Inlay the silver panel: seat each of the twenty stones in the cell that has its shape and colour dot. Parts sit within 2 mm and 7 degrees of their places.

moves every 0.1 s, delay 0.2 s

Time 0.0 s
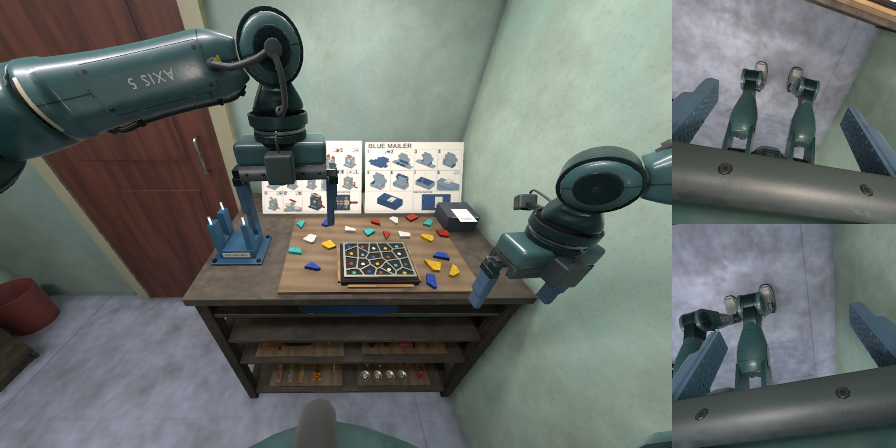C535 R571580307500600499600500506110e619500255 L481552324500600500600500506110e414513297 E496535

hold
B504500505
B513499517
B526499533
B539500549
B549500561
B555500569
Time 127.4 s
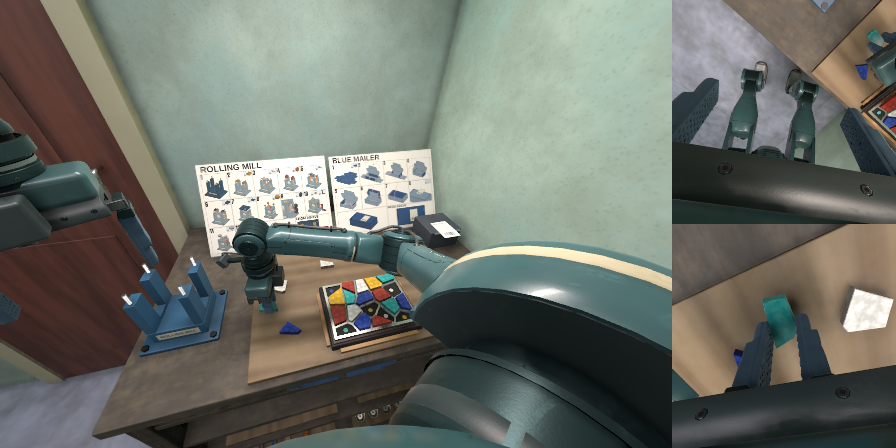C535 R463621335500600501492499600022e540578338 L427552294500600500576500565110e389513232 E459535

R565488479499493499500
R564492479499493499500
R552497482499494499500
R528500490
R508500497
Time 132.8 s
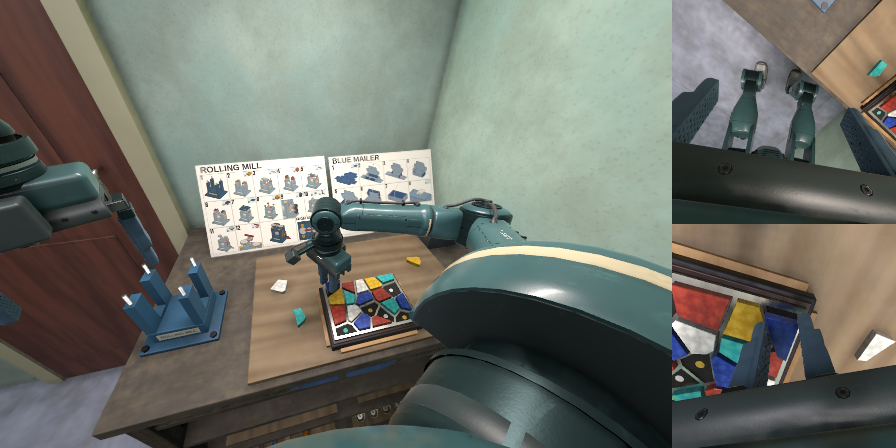C535 R494617347500600500432500573025e569562338 L427552294500600500576500565110e389513232 E459535

R500508500
R499505500
hold
hold
hold
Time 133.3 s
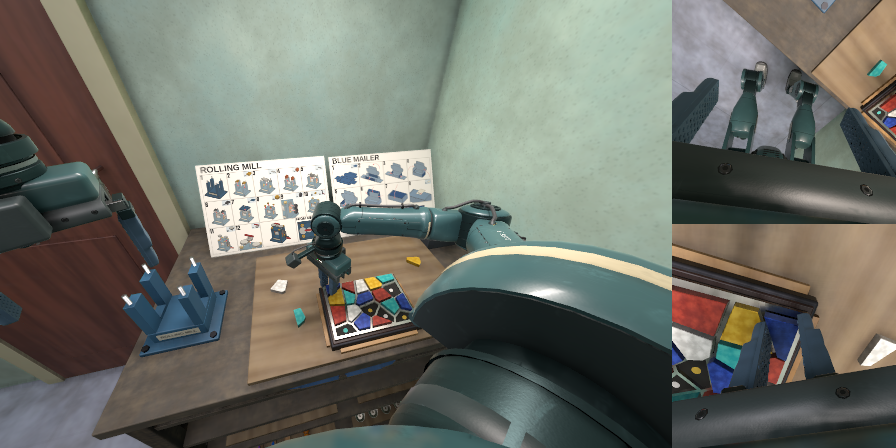C535 R494620347500600500432500573025e569563338 L427552294500600500576500565110e389513232 E459535

R500500500500500500510
R500500500500500500507
hold
hold
R500498500
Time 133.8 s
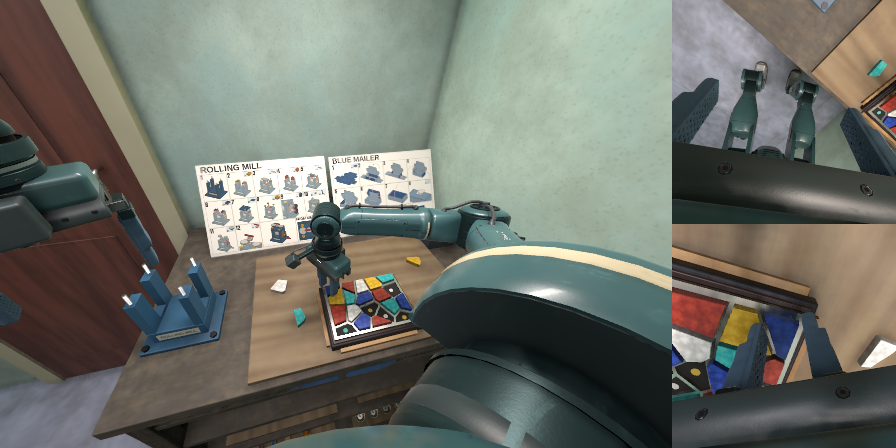C535 R494620347500600500432500573032e569563338 L427552294500600500576500565110e389513232 E459535

R500496500
R500495500
hold
hold
hold
R502501501500500500475
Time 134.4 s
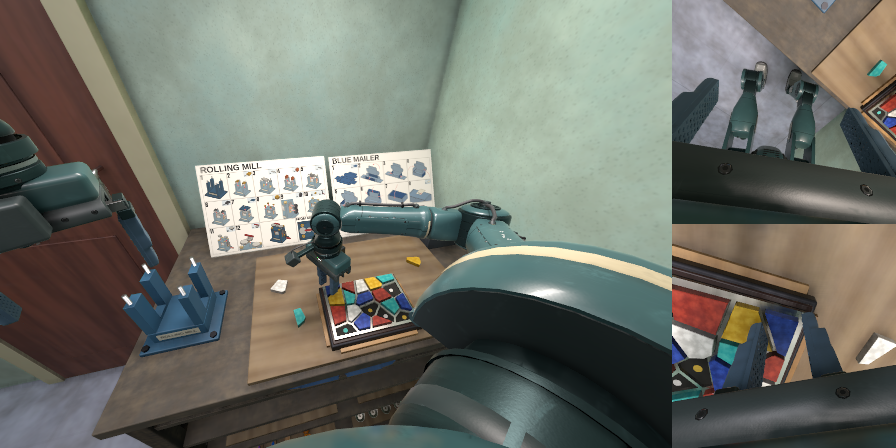C535 R494618347500600500432500573032e569563338 L427552294500600500576500565110e389513232 E459535

R503501502
R503502503
R502504502
R501509501
R501512501
R501507500
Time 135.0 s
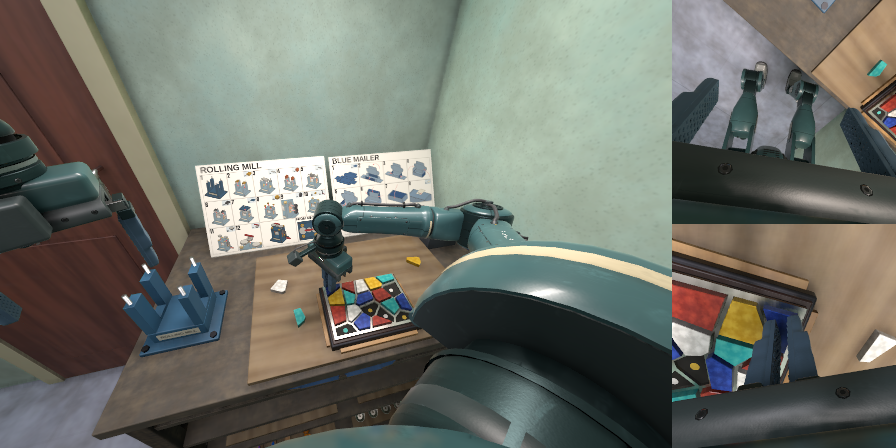C535 R495620348500600500432500573005e570563338 L427552294500600500576500565110e389513232 E459535

R501502500
R501500500
hold
hold
hold
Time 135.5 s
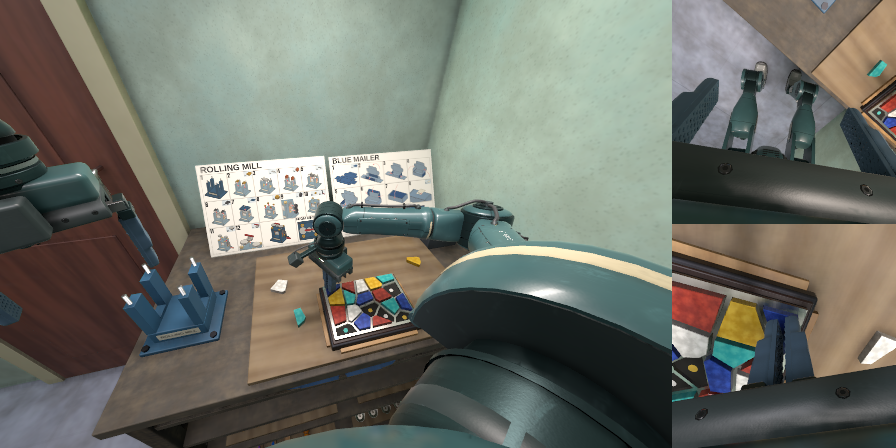C535 R496620348500600500432500573005e570563337 L427552294500600500576500565110e389513232 E459535

R499497499500502500535
R497493498500506500500
R492491494500517500500
R488492489500529500500
R485495486500539500500
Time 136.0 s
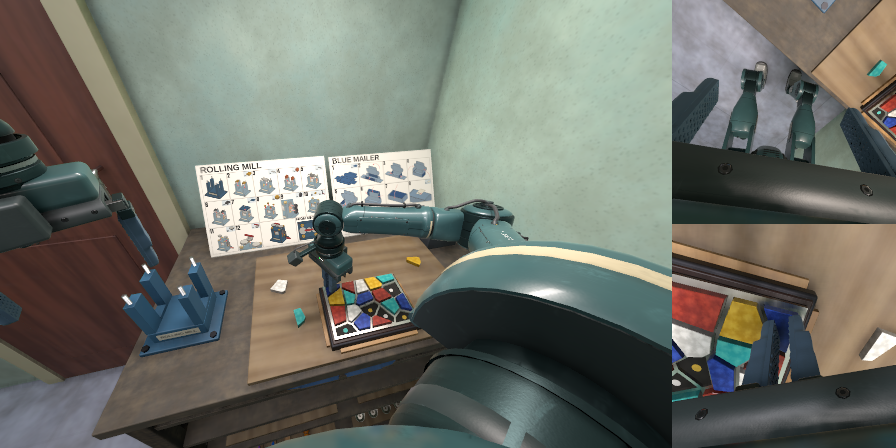C535 R494618347500600500440500580024e569563338 L427552294500600500576500565110e389513232 E459535

R484498485500545500500
R484502484500548500500e484509503
R483504484500548500500
R483505484500548500500
R484506485499548500500
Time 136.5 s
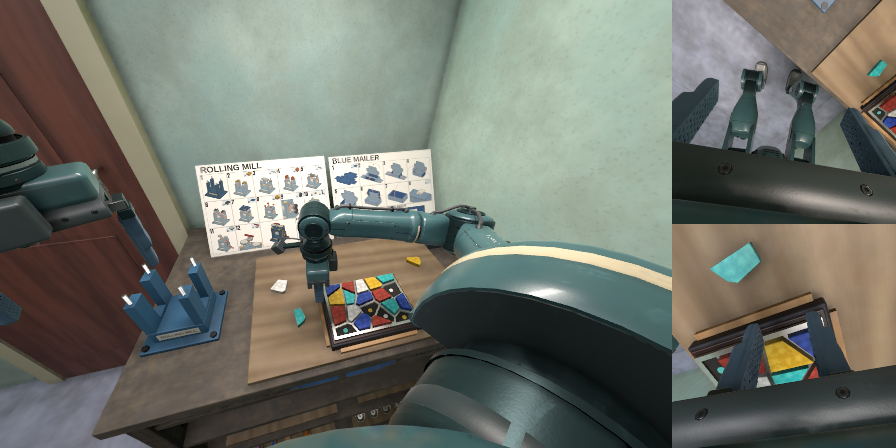C535 R487617340500600500506500600040e561568339 L427552294500600500576500565110e389513232 E459535

R485509485499548500500
R485512487500547500500
R489513489500541500500
R492512493500534501500
R496509496500522501500
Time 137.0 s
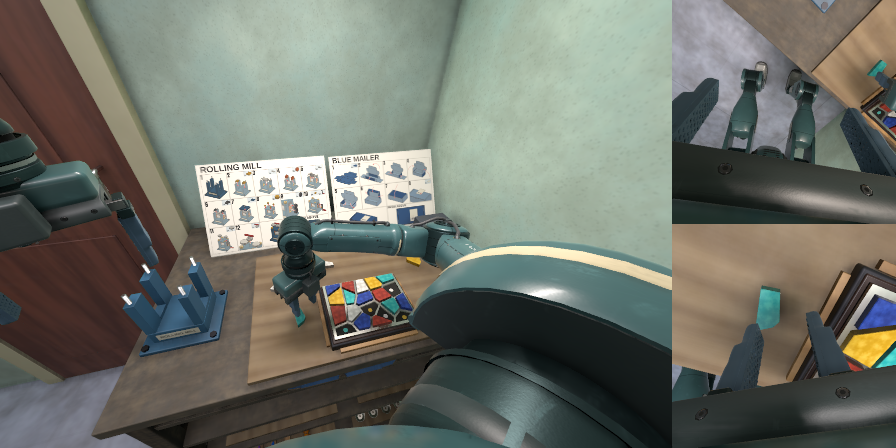C535 R478622332501600500582500557040e552576338 L427552294500600500576500565110e389513232 E459535

R499506499500511500500
R500503500
hold
hold
R500504499
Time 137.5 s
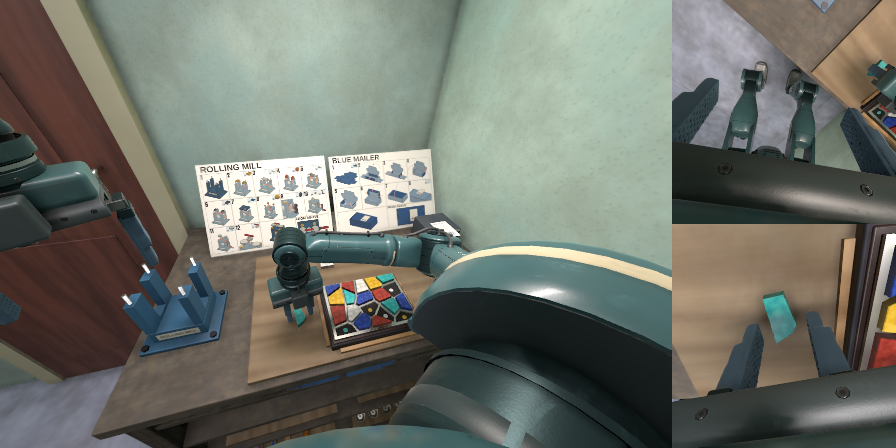C535 R477624331500600500593500538040e552579337 L427552294500600500576500565110e389513232 E459535

R500507500
R500506500
hold
hold
hold
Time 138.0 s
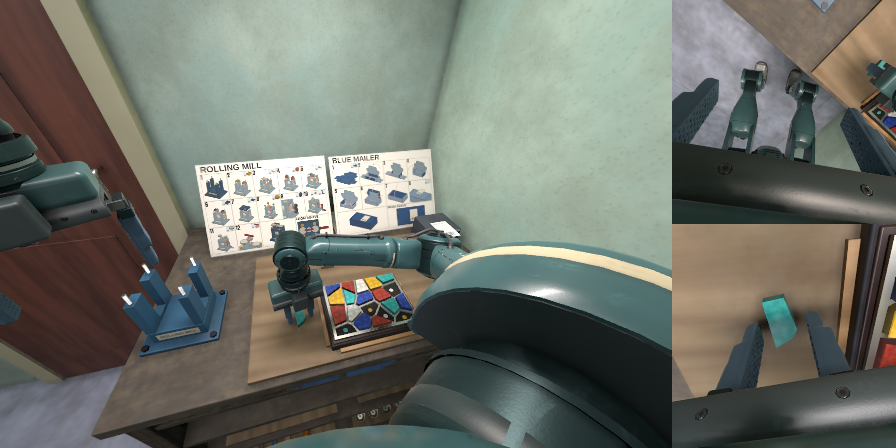C535 R477626331500600500592500538040e552579336 L427552294500600500576500565110e389513232 E459535

R500500500500500500460
hold
hold
hold
hold
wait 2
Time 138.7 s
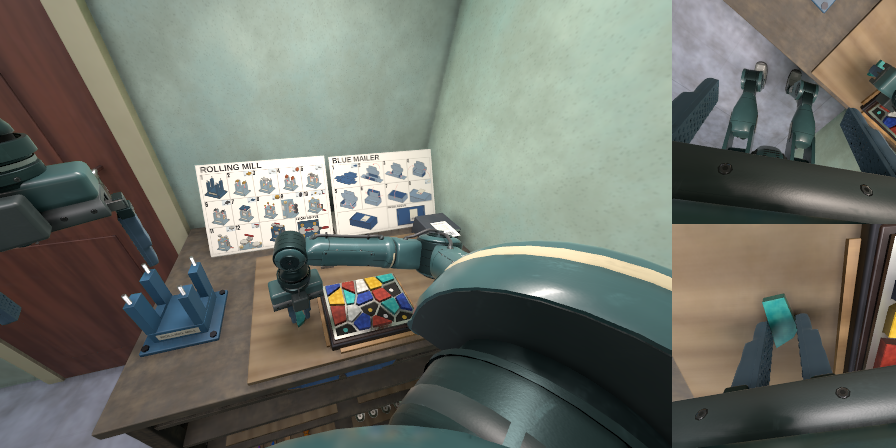C535 R477626331500600500592500538022e552579336 L427552294500600500576500565110e389513232 E459535

hold
R502495499500498500500
R505489498500495500500
R511483496500485500500
R518481494500474500500
R524480492500465500500
R528482491500460500500
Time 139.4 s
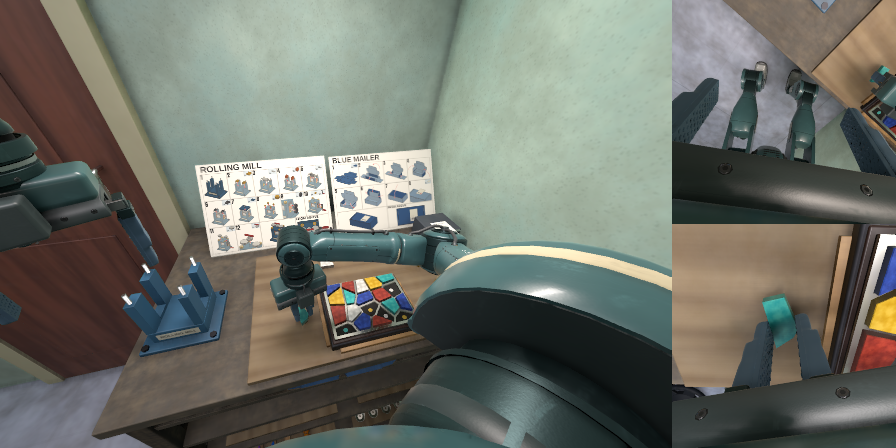C535 R483619329500600500579500562022e556576337 L427552294500600500576500565110e389513232 E459535

R530484490500458500500
R531486489500457500500
R532490488500457499500
R532496489500458499500
R526503491500464500500
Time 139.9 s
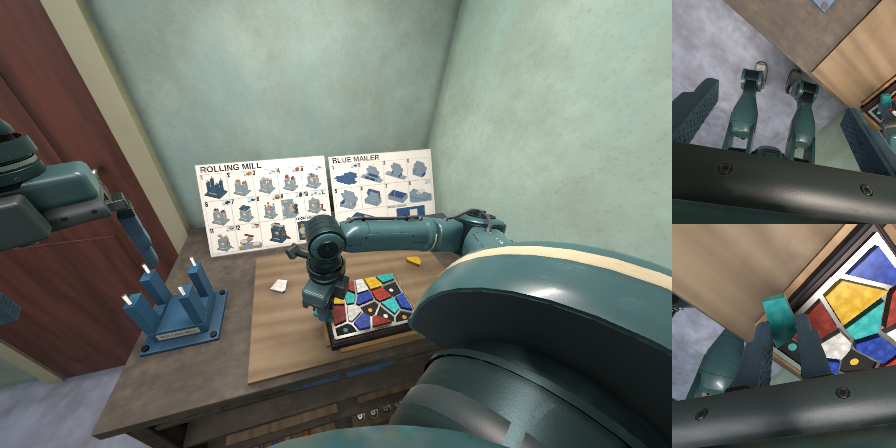C535 R497612324500600500522500598022e571565336 L427552294500600500576500565110e389513232 E459535

R519509493499471500500
R511510496499481499500
R504508499500490500500
hold
R500502500
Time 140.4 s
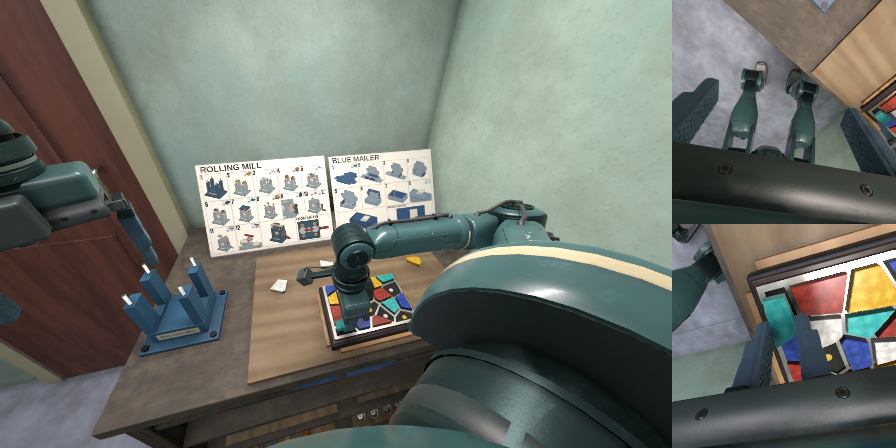C535 R506616321500600500477500597022e580560333 L427552294500600500576500565110e389513232 E459535

hold
hold
R500504500
R500508500
R500508500
R500505500
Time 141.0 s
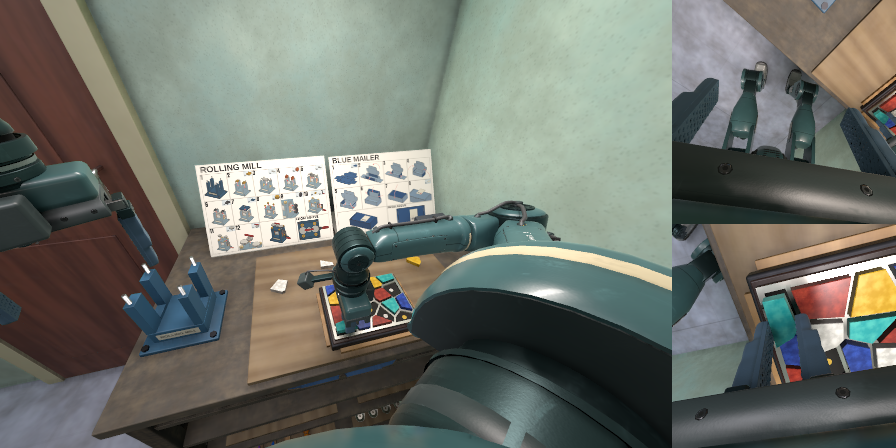C535 R506618321500600500477500597022e580560332 L427552294500600500576500565110e389513232 E459535

R500503500
hold
hold
hold
R500500500500499500510
R500500500500499500507
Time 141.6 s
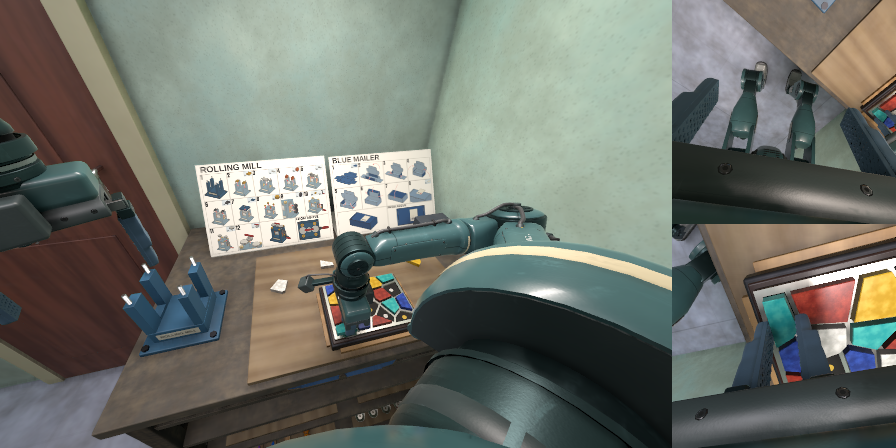C535 R506619321500600500477500597022e580561332 L427552294500600500576500565110e389513232 E459535

hold
hold
R500498500
R500496500
R500496500
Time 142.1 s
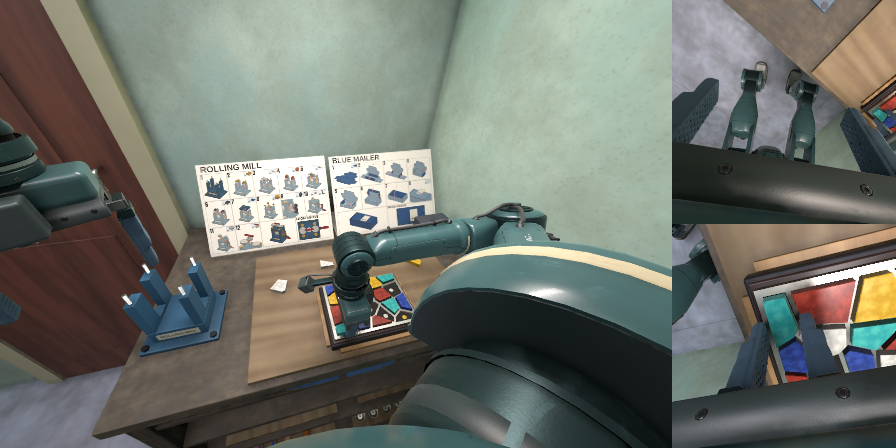C535 R506619321500600500476500597029e580561332 L427552294500600500576500565110e389513232 E459535

hold
R500499500
hold
hold
R499501500500500500478
hold
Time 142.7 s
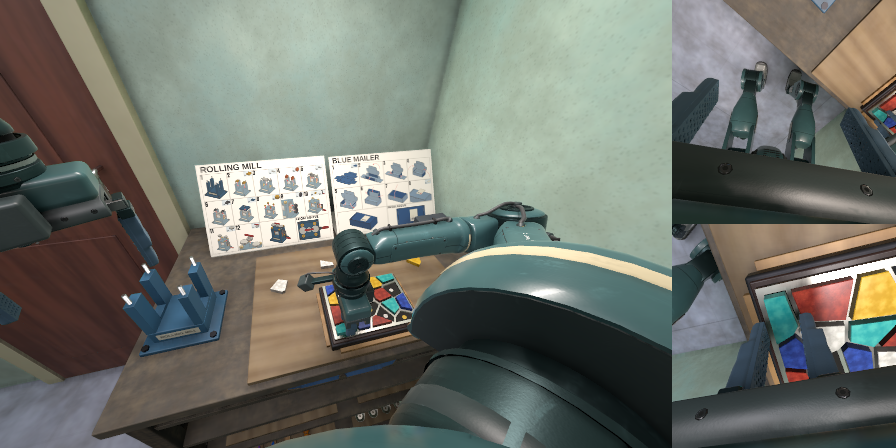C535 R506618321500600500476500597029e580561332 L427552294500600500576500565110e389513232 E459535

R498502499
R498504499
R499510500
R500513500
R501507500
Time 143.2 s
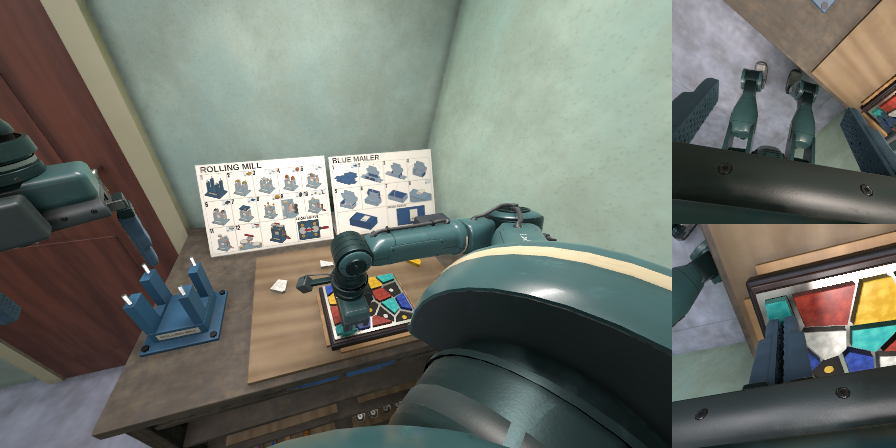C535 R505620321500600500476500597003e579562333 L427552294500600500576500565110e389513232 E459535

R501502500
R501501500
hold
hold
hold
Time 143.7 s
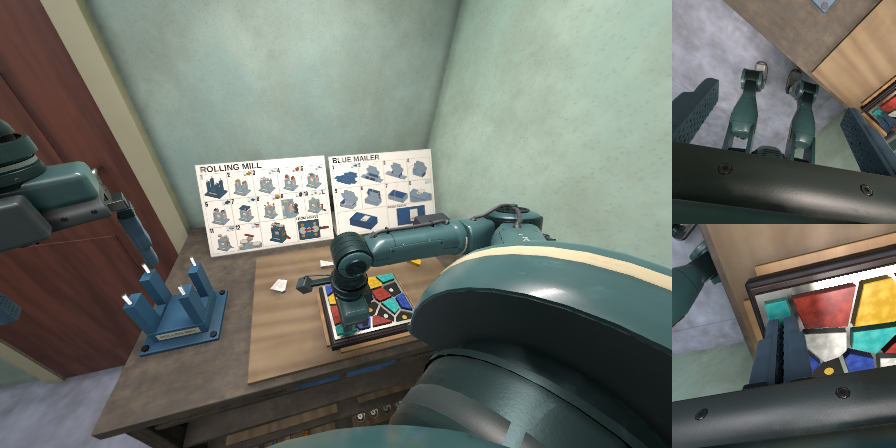C535 R505619320500600500476500597003e579562333 L427552294500600500576500565110e389513232 E459535

R497492502500499500540e496497503
R492484506500497500540e491497506
R479481516500490500540e479503511
R467484524500483500540
R457490531500478500535
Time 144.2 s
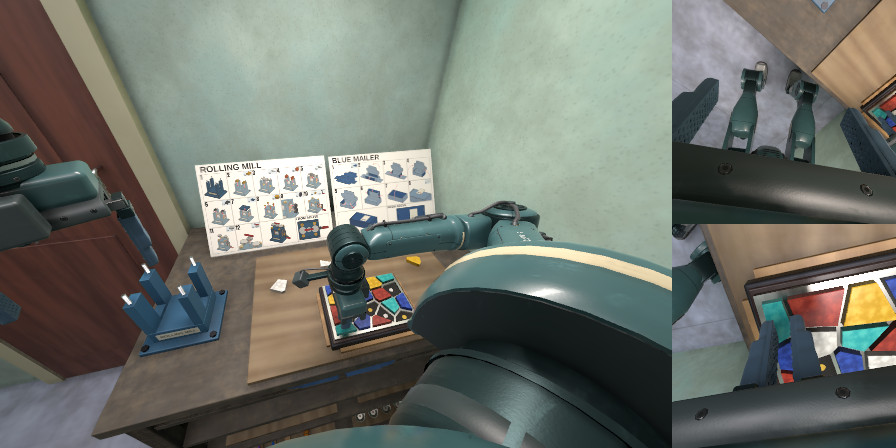C535 R499613325500600500466500594026e576561335 L427552294500600500576500565110e389513232 E459535

R453497534500475500500
R452503536500473500500
R453508536501473500500
R453513535501473500500
R455517533501474501500
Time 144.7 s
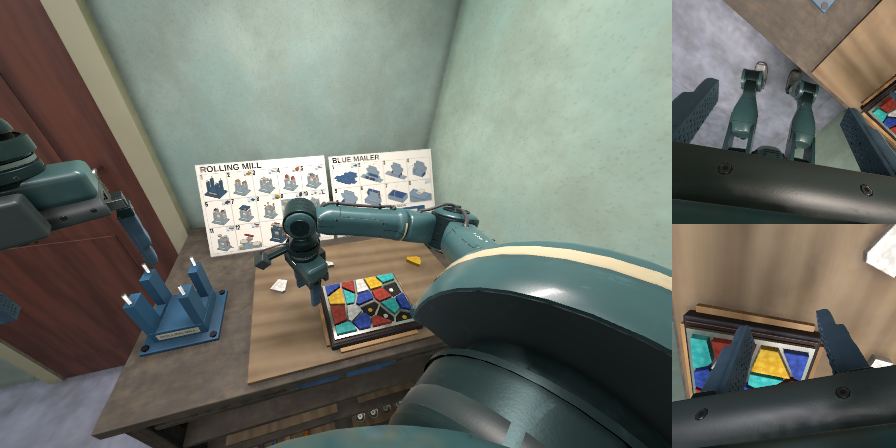C535 R475614343501600499428501569057e552568342 L427552294500600500576500565110e389513232 E459535

R462519528501477501500
R472521522501481501500
R484519514501488500500
R493514507501494501500
R498507502
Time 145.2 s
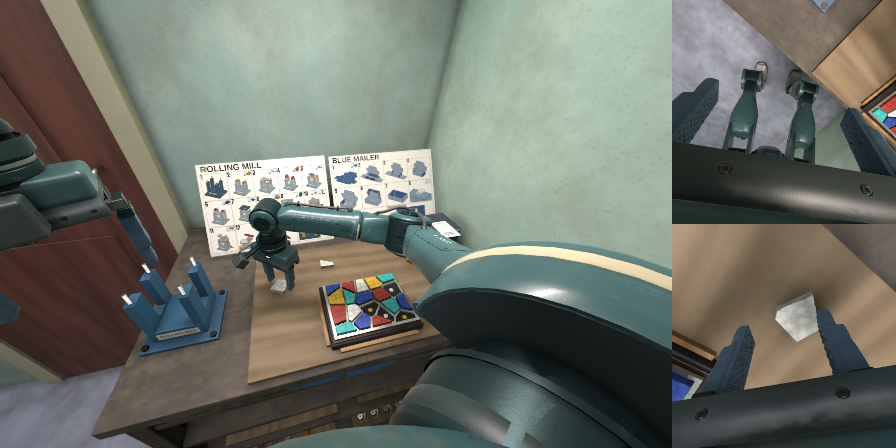C535 R460623354501600499409501542057e534570342 L427552294500600500576500565110e389513232 E459535

R500503500
hold
hold
R499504500500499500500
R499508500
R499507500
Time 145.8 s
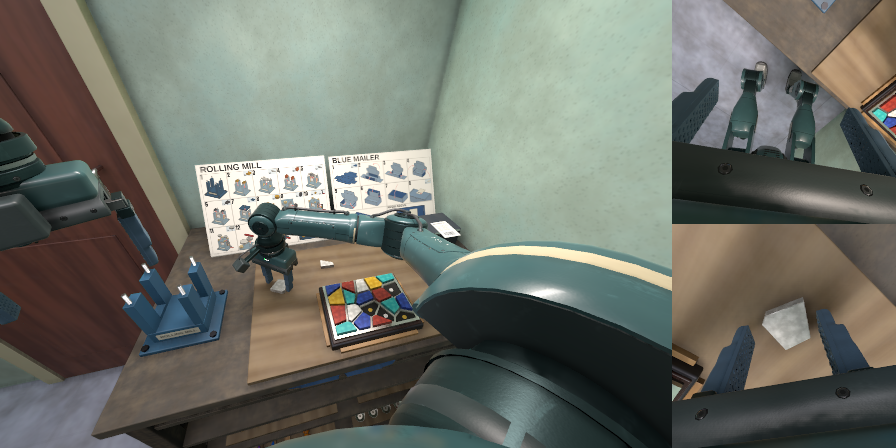C535 R460625354500600500409500541057e534571342 L427552294500600500576500565110e389513232 E459535

hold
hold
R500500500500500500460
R500500500500500500460
R500500500500500500460
R500500500500500500460
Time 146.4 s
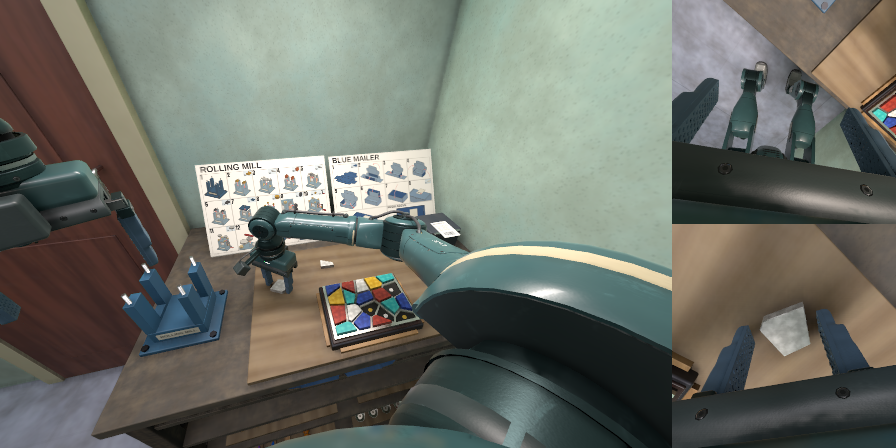C535 R459627354500600500408500540047e534571341 L427552294500600500576500565110e389513232 E459535

R500500500500500500460
hold
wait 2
R505492500500502500500
R512485499500506500500
R525480499500519500500
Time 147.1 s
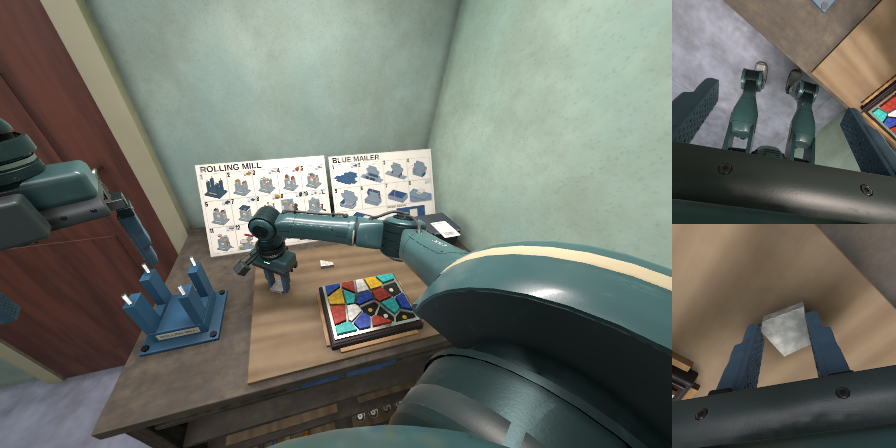C535 R460626354500600500409500540039e534571341 L427552294500600500576500565110e389513232 E459535

R537479497500532500500e537492502
R546480497500543500500e545490500
R551483497499549499500e549488497
R555486497499552499500e552490492
R555487497499552500500e554487488
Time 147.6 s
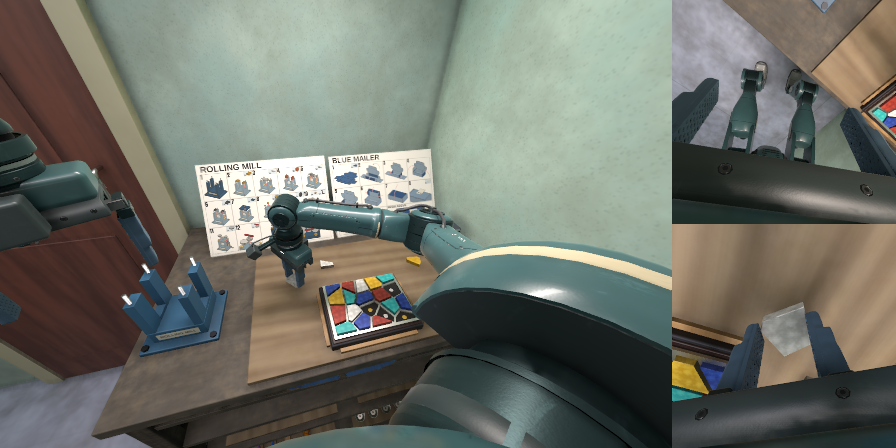C535 R480616353500600500448500585039e554567342 L427552294500600500576500565110e389513232 E459535

R556489496499552500500e554480485
R556492496499552500500
R556494497500553499500
R556496497500553499500
R556499497499552500500
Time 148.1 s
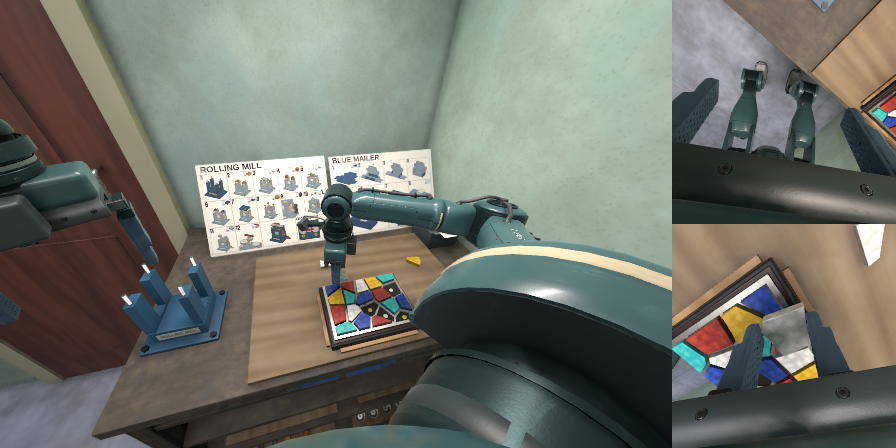C535 R506611351500600500529500596039e582556333 L427552294500600500576500565110e389513232 E459535

R555503497499551500500
R546509497500545500500
R535513498500536500500
R521514499500523500500
R510511500500511500500
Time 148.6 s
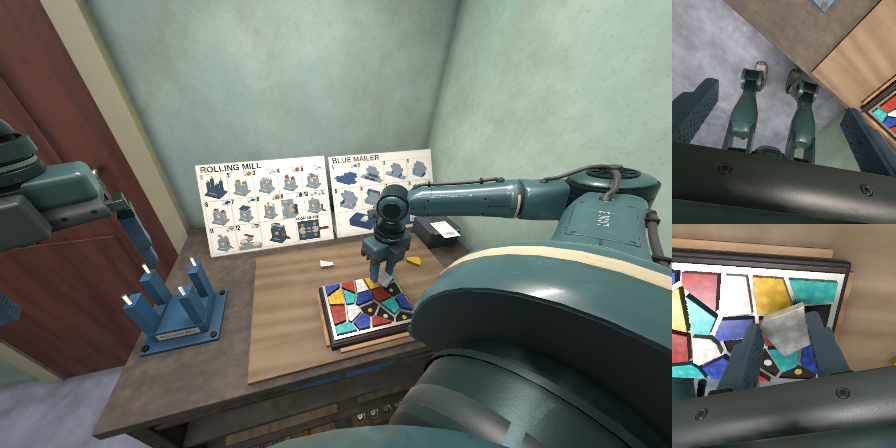C535 R532613349500600500592500539039e598535319 L427552294500600500576500565110e389513232 E459535

R503506500
R500502500500501500500
hold
R500500500
R500500500
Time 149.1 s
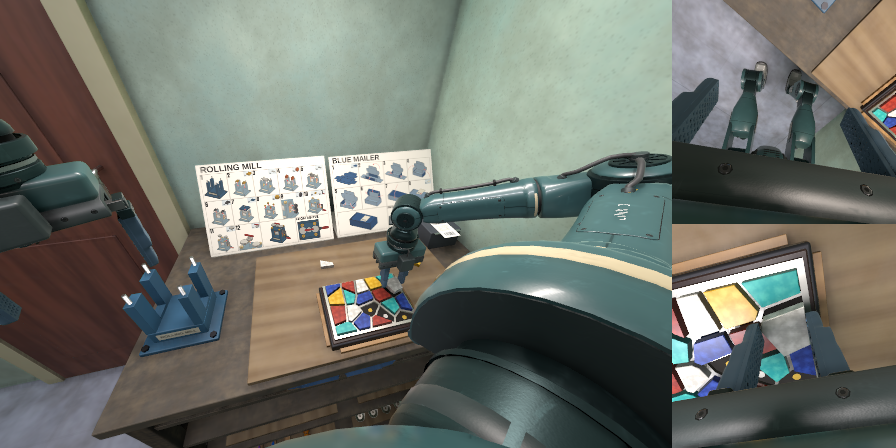C535 R536617349500600499597500524039e599534318 L427552294500600500576500565110e389513232 E459535

R500504500
R499508500500499500500
R500508500
R500505500
hold
hold
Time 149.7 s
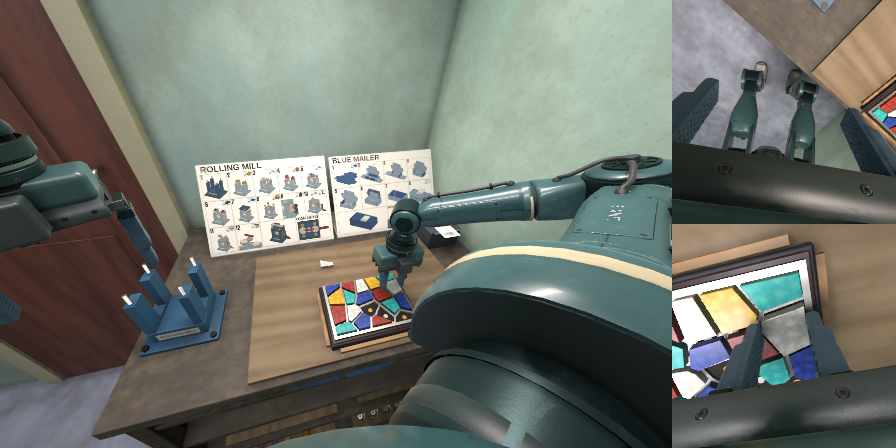C535 R536620349500600499597500524039e598535319 L427552294500600500576500565110e389513232 E459535

R500500501
hold
R500500500500500500510
R500500500500500500507
hold
hold
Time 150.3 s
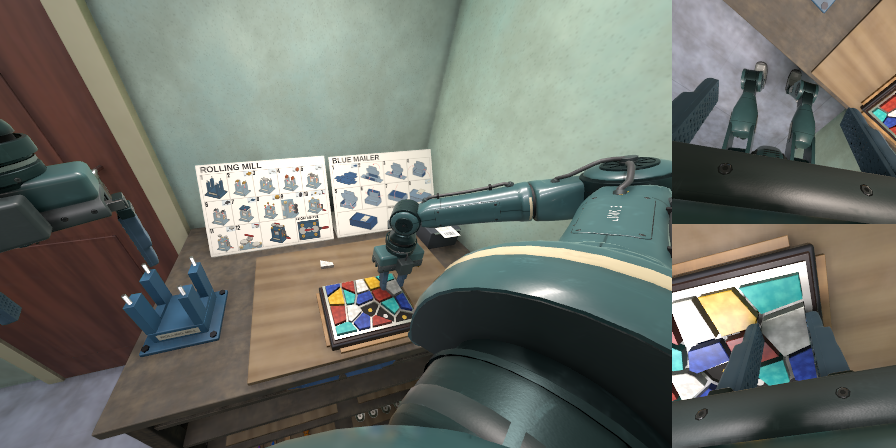C535 R536620349500600499597500524043e598535319 L427552294500600500576500565110e389513232 E459535

R500499500
R500497500
R500495500
hold
hold
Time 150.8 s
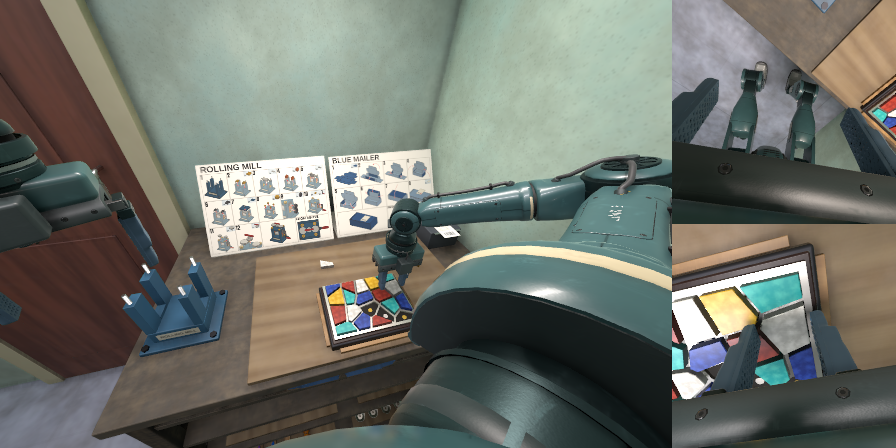C535 R536619349500600500597500524046e598535318 L427552294500600500576500565110e389513232 E459535

hold
R500500499500500499472
R500501499
R500502499500500500500
R500504499
R501509499
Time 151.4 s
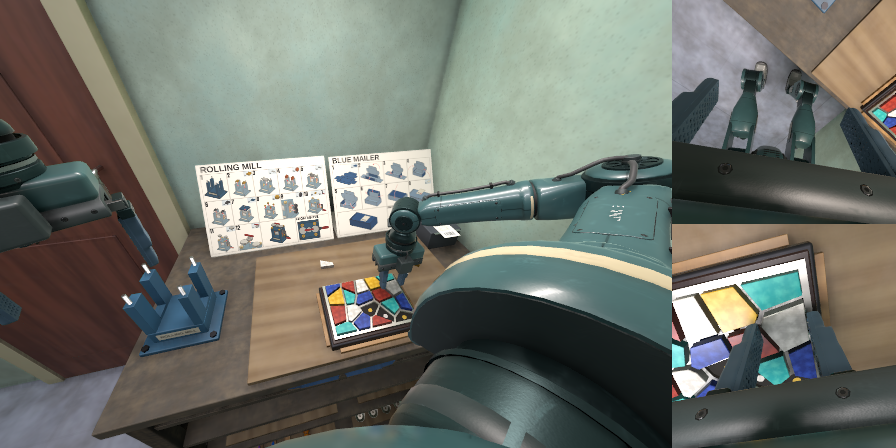C535 R536619349500600500597500524027e598535319 L427552294500600500576500565110e389513232 E459535

R500513499
R500507499
R500502499
R500501499
hold
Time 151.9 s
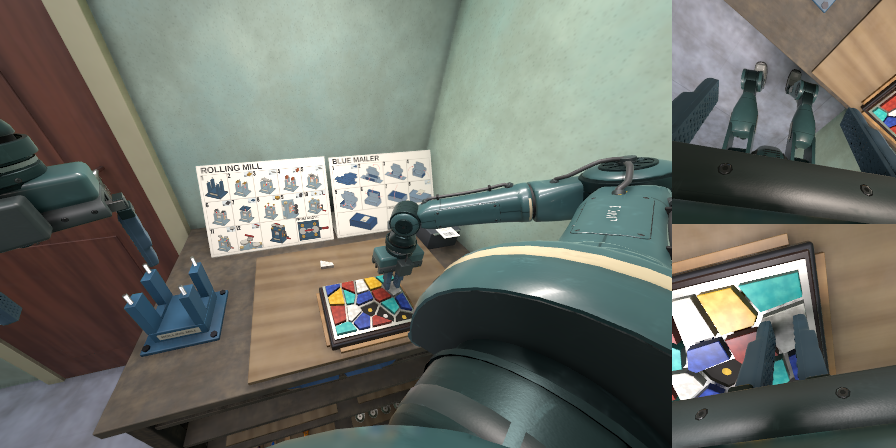C535 R536620349500600500597500524018e598535319 L427552294500600500576500565110e389513232 E459535

hold
R506495499500501500523
R514490498500503500500
R527490496500508500500e511476480
R539494494500514500500e511470474
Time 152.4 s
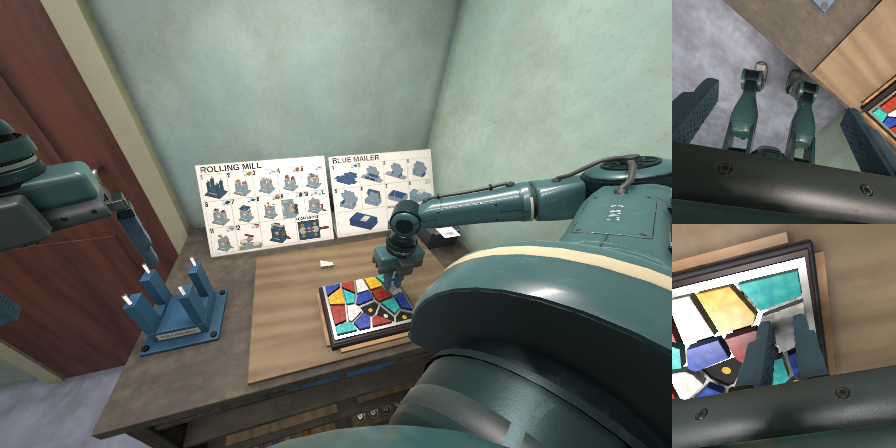C535 R538618348500600500597500523023e600532316 L427552294500600500576500565110e389513232 E459535

R548499493500520500500e512468469
R552502492500522500500e508469470
R552506492500523500500
R551510493500523500500
R544514494500520500500
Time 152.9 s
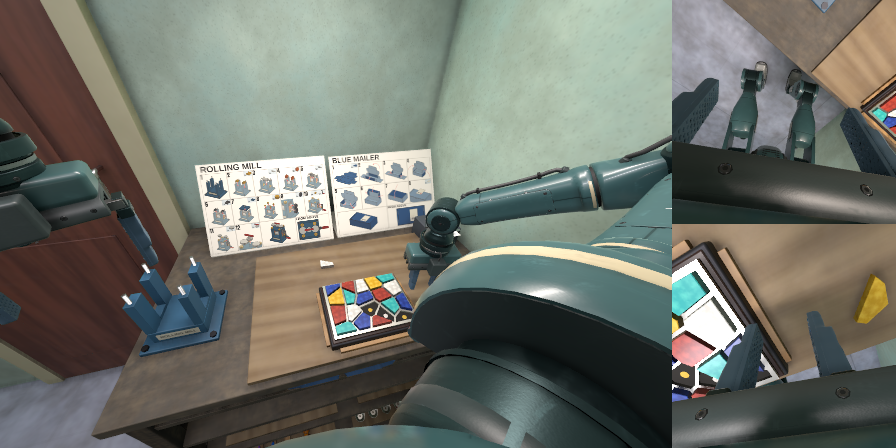C535 R563618344500600500599500489041e604516302 L427552294500600500576500565110e389513232 E459535

R534515495500516500500
R521513496500510500500
R510510498500505500500
hold
R500502500
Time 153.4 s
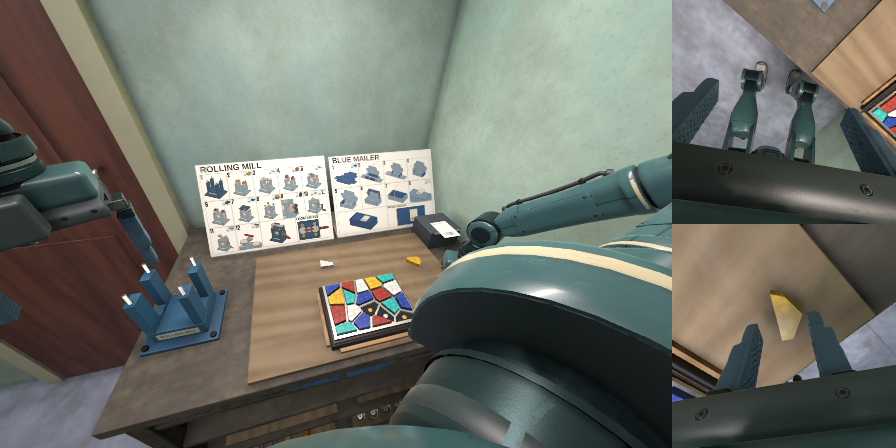C535 R578624342499600500594500465041e605513299 L427552294500600500576500565110e389513232 E459535

hold
hold
hold
R500504500
R500508500
hold
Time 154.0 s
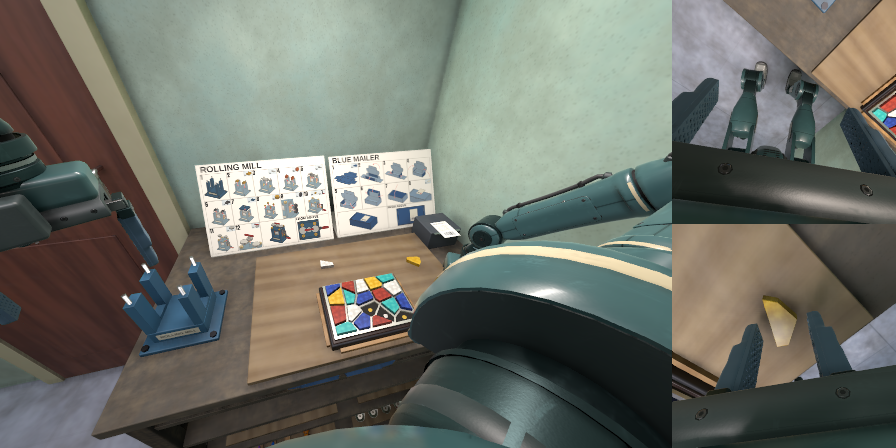C535 R578625342500600500594500465041e605514299 L427552294500600500576500565110e389513232 E459535

R500502500
hold
R500500500
R500500500500500500460
hold
hold
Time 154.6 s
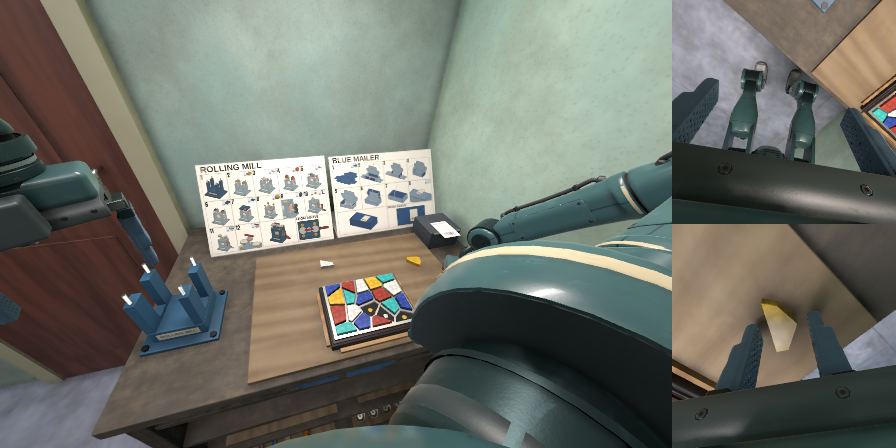C535 R578627342500600500594500465036e605515300 L427552294500600500576500565110e389513232 E459535

hold
hold
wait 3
R498496500500498500500
R495491499500494500500
R489487496500484500500
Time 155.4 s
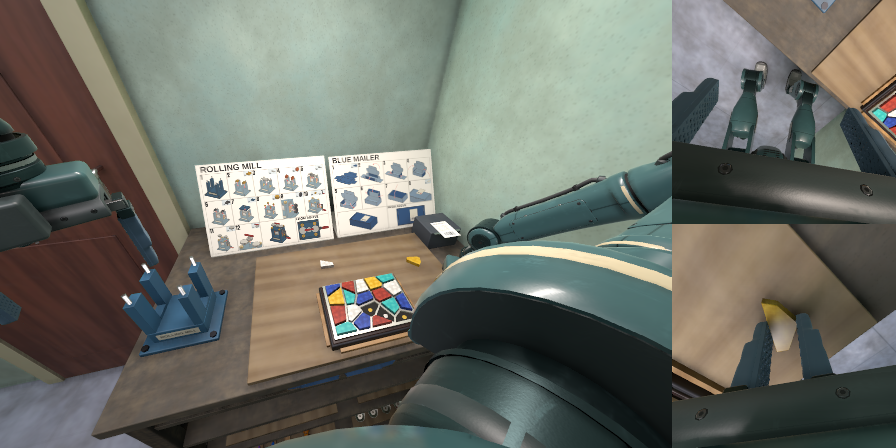C535 R577626342500600500594500466023e605515300 L427552294500600500576500565110e389513232 E459535

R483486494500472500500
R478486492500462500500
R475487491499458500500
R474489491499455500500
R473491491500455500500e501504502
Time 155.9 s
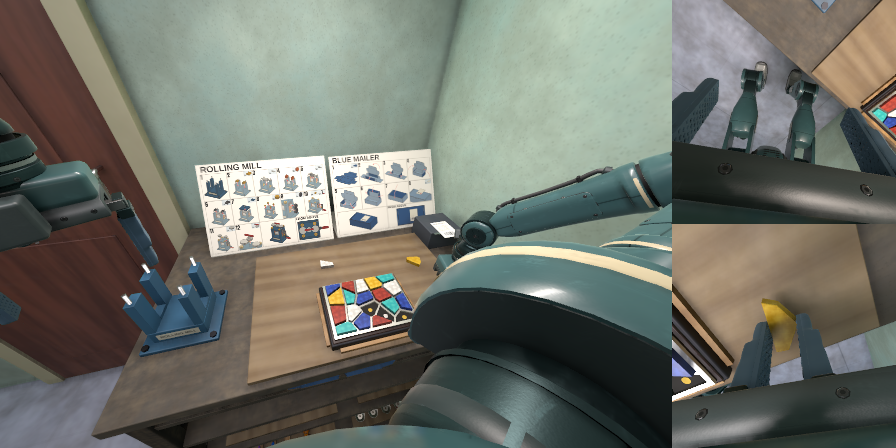C535 R569619339500600499599500517023e604512298 L427552294500600500576500565110e389513232 E459535

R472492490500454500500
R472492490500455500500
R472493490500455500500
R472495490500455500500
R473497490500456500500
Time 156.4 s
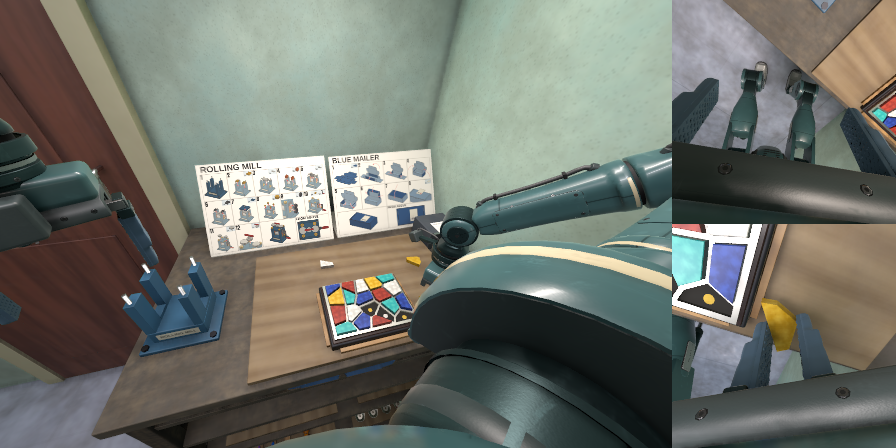C535 R554615334500600499555500584007e604514301 L427552294500600500576500565110e389513232 E459535

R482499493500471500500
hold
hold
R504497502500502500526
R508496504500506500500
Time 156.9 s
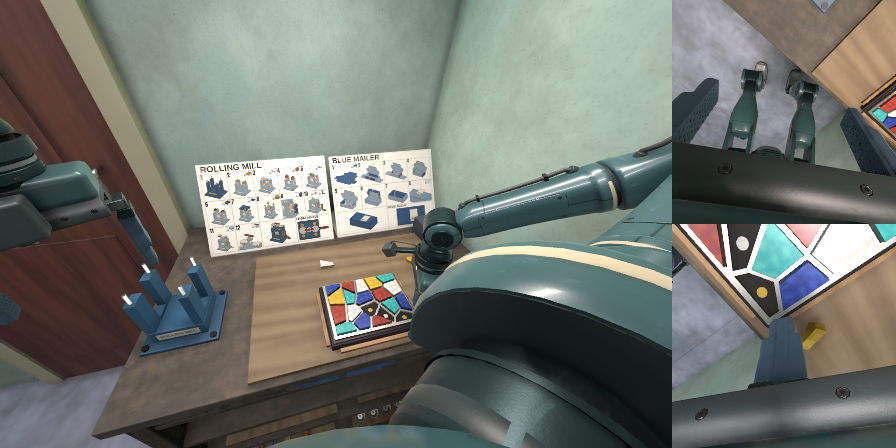C535 R547614331501600500516500599000e603517305 L427552294500600500576500565110e389513232 E459535

R516500508500517500500
R521506510500528500500
R522511510500532500500
R517513508500530501500
R510511505500520501500
